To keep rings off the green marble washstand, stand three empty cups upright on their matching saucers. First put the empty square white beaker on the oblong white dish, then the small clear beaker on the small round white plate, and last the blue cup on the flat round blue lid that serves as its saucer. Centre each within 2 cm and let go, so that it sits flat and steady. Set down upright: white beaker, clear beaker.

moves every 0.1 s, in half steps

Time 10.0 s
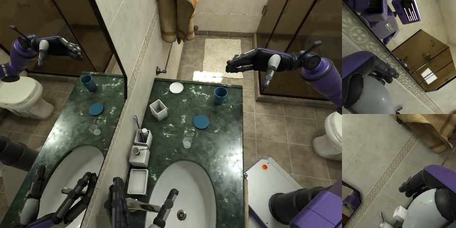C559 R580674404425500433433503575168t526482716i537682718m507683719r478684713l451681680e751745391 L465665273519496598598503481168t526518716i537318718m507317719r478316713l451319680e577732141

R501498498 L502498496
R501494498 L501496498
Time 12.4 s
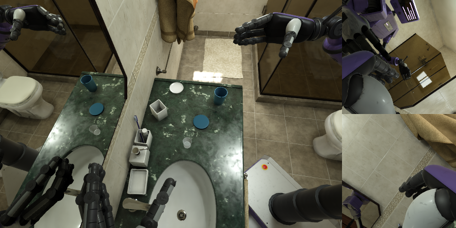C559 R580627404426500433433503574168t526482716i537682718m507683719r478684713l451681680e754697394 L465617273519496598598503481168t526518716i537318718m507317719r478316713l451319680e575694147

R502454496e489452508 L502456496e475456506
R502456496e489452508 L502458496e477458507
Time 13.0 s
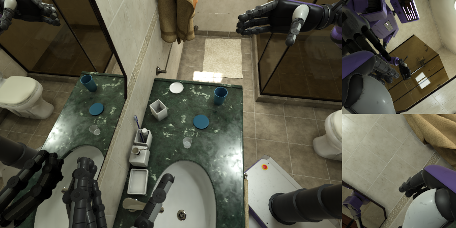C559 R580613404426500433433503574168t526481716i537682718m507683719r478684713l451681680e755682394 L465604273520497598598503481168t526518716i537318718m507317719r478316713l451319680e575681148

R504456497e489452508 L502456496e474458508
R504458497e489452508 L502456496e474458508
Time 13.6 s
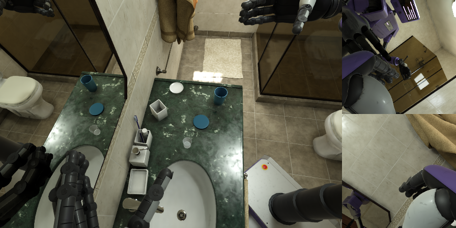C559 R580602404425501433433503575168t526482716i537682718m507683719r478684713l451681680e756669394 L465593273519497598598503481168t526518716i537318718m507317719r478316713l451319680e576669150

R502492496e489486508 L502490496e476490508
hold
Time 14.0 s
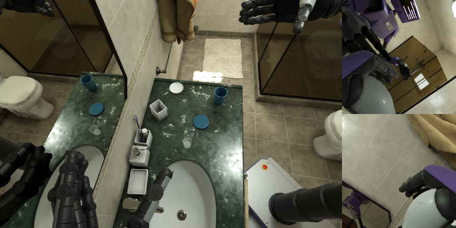C559 R580602404425501433433503575168t526482716i537682718m507683719r478684713l451681680e757667394 L465592273519497598598503481168t526518716i537318718m507317719r478316713l451319680e576668150

hold
hold
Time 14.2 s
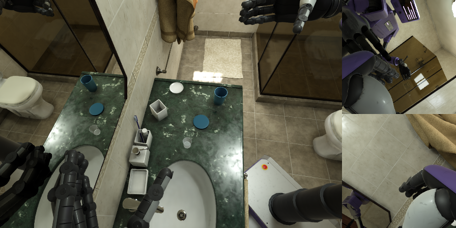C559 R580602404425500433433503575168t526482716i537682718m507683719r478684713l451681680e757667394 L465592273519497598598503481168t526518716i537318718m507317719r478316713l451319680e576668150

Li499500500m500504500
Li496500500m500534495r500523502l501506503
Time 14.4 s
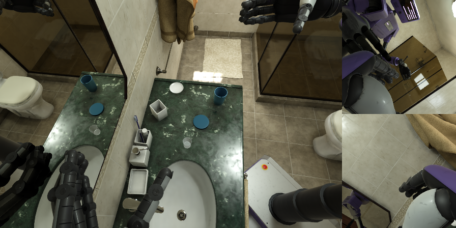C559 R580602404425500433433503575168t526482716i537682718m507683719r478684713l451681680e757667394 L465592273519497598598503481168t526518716i536318718m507322719r478317713l451320680e576668150

Li493500499m501582469r500568488l504547512
Li492500499m503592428r503603442l510596488
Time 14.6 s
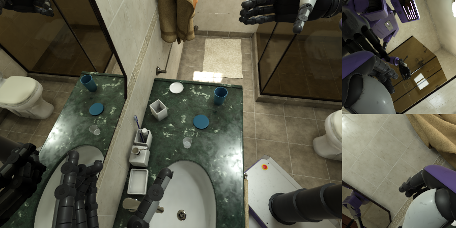C559 R580602404425500433433503575168t526482716i537682718m507683719r478684713l451681680e757667394 L465592273520497598598503480140t526519716i531318718m508388697r478374705l454357691e576668150

Li494499499m504558424r505579414l512598436
Lm502518452r503532427l507552421
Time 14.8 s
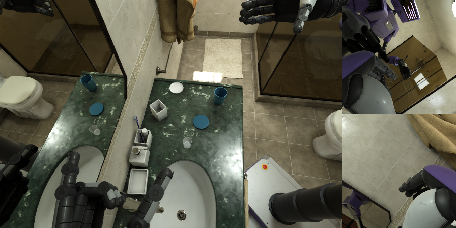C559 R580602404425500433433503575168t526482716i537682718m507683719r478684713l451681680e757667394 L465592273520497598598503480123t526519716i527318717m510421648r481426652l462424660e576668150

Li499500500m501502485r501504466l501508446
Lm500501495l500498486
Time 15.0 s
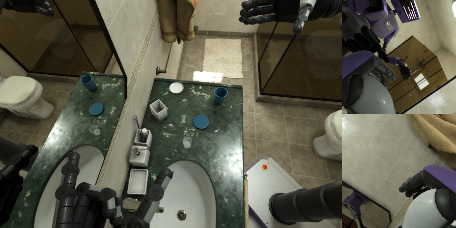C559 R580602404425500433433503575168t526482716i537682718m507683719r478684713l451681680e757667394 L465592273519497598598503481122t526519716i526317717m511423632r482430619l462432608e576668150

Lt500499500i500504501r500500496l501499493
L504512511494502504500t500491501i500516502
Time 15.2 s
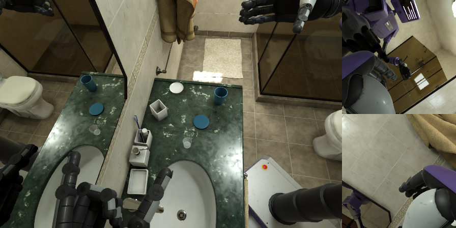C559 R580602404425500433433503575168t526482716i537682718m507683719r478684713l451681680e757667394 L465592273519497598598503481121t527518716i526319718m511424630r482430618l463432608e576668150

L506530529484502510500t500487502i500518502r500499498
L507546545475502515500t500485501i500514501
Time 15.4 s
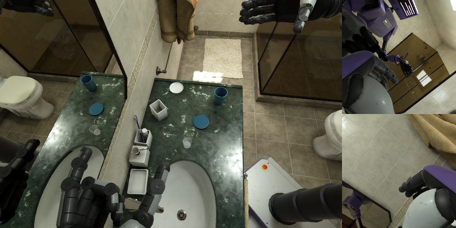C559 R580602404425501433433503575168t526482716i537682718m507683719r478684713l451681680e757667394 L465597278521505598598507479101t527507718i526335720m511424630r482430615l463432604e574667149

L510554554470502517500t500488500i500512500
L512556554467502518500t500490500i500504500
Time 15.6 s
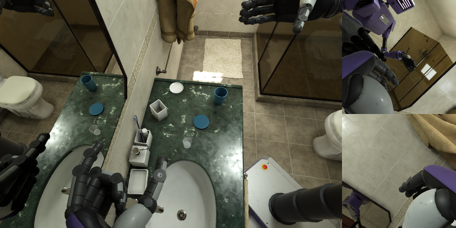C559 R580602404425501433434503575168t526482716i537682718m507683719r478684713l451681680e757667394 L466604284521518596597510477089t527498718i527343720m511424630r482430615l463432604e571664147

L512554554466502519500t500496500i500504500
L512556554466502519500t500496500
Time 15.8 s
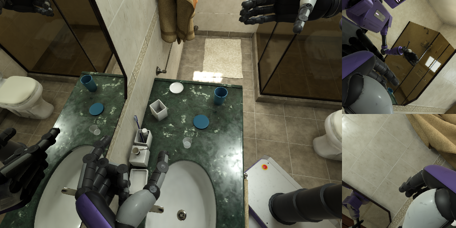C559 R580602404425501433434503575168t526482716i537682718m507683719r478684713l451681680e757667394 L467610289521527594596513475086t527496718i526343720m511424630r482430615l463432604e567661144

L511556556465500517500t500496500
L513556557465500517500
